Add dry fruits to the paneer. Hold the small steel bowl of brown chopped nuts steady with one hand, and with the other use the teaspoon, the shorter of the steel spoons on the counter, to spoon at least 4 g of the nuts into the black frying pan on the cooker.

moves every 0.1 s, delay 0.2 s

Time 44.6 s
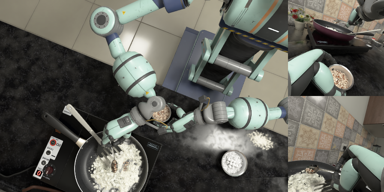C580 R477740248458573446421441482000t518536607i519553609m506543568r490541561e476718353 L525772279435562544557500582068t516493625i523406625m506413625r490459561e651764285

R502497497507492515500
R502496497508492515500e500495493
R502496497509493515500e500494491
R502497497509493514500
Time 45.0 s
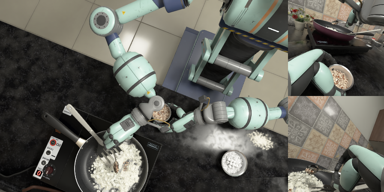C580 R477739246447567448441427466000t518536607i519553609m506543568r490541561e476716353 L525772279435562544557500582068t515493625i523406625m506413625r490459561e651764285

R502497497509493513500
R502496496509493514500
R502497497508493513500
R501498499505495508500
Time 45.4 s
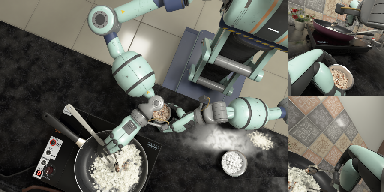C580 R477737244439563451459423452000t518536607i519553609m506543568r490541561e475714353 L525772279435562544557500582068t515493625i523406625m506413625r490459561e651765285

R501498501502498503500
hold
R501499501
hold
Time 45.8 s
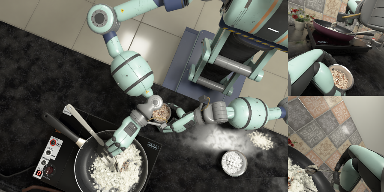C580 R478737243435559452470422445000t518536607i519553609m506543568r490541561e475713353 L525772279435562544557500582068t515493625i523406625m506413625r490459561e651764285

hold
hold
hold
R500493504498502493500
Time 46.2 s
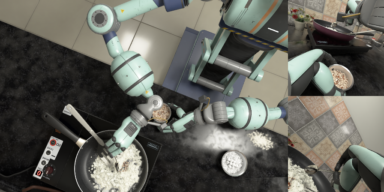C580 R478737243436560452469422445000t518536607i519553609m506543568r490541561e475713353 L525772279435562544557500582068t515493625i523406625m506413625r490459561e651764285

R499487506497504485500
R500486510496505482500e499493497
R501488513496504482500
R503491515498502482500
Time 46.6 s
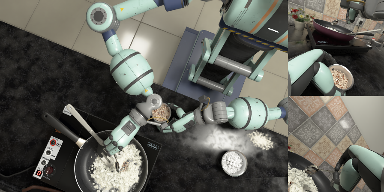C580 R478734244443567452457426448000t518536607i519553609m506543568r490541561e474712354 L525772279435562544557500582068t515493625i523406625m506413625r490459561e651764285

R504493518500501482500
R509496525504498483500
R512498533507495484500
R515499538509492486500
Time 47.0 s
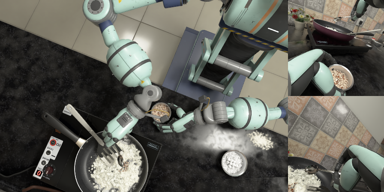C580 R479731251461579453437440451000t518536607i519553609m506543568r490541561e472708359 L525772279435562544557500582068t515493625i523406625m506413625r490459561e651764285

R516501540510490488500
R515501537511490490500
R514502533513489492500
R512505524514489494500
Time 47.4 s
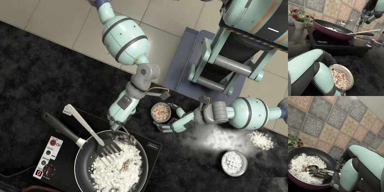C580 R487733267483591461434460436000t518536607i519553609m507543568r490541561e470702374 L525772279435562544557500582068t515493625i523406625m506413625r490459561e651764285

R510508518515489496500
R509512514515489498500
R509517511515490500500e499502482
R508523507516490501500e498504476
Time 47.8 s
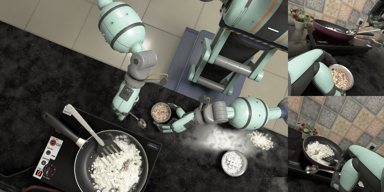C580 R492736277495598480444481420000t518536607i519553609m506543568r490541561e470698383 L525772279435562544557500582068t515493625i523406625m506413625r490459561e651764285

R507524504515491501500
R505515502509494501500
R502505502
hold
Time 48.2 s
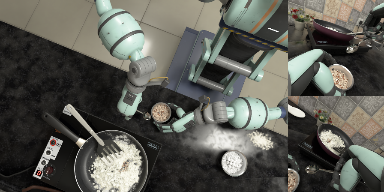C580 R495746280495600502456499410000t518536607i519553609m506543568r490541561e470698378 L525772279435562544557500582068t515493625i523406625m506413625r490459561e651765285

hold
R511502506503501502500
R521506509506501505500
R523512510506501506500
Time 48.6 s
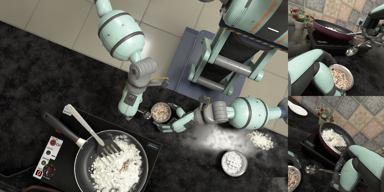C580 R495746281495600502456500410000t518536607i519553609m506543568r490541561e470698378 L525772279435562544557500582068t515493625i523406625m506413625r490459561e651764285

R520517510505501505500
R513522509503501503500
R507525507
R503522504500500499500
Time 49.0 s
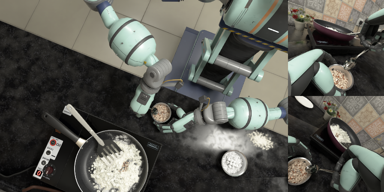C580 R504754285487599511454504411000t518536607i519553609m506543568r490541561e470703370 L525772279435562544557500582068t515493625i523406625m506413625r490459561e651764285

R502517502499500497500
R503511500498500495500
R505506499497500493500
R507504498497500492500
